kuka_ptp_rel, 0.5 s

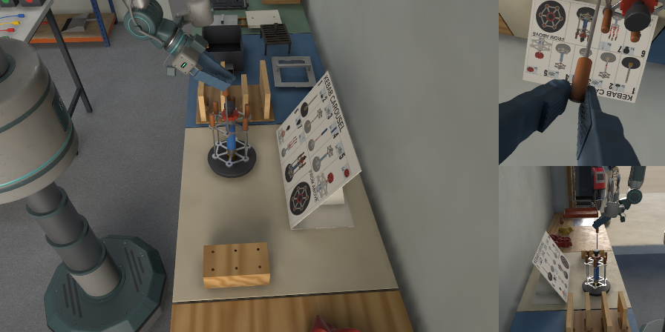R joints 9 44 130 24 -44 -2, 584 -158 373, 66 -39 -64, 52 85 2, 14. Torso joints 531. Base. Camera 281 -894 944, 29 59 -75, 90 -44 1

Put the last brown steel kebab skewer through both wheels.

PTP_REL {A1 -0.01, A2 2.81, A3 -0.79, A4 -0.76, A5 -1.85, A6 1.10}
GRIP(0.3)
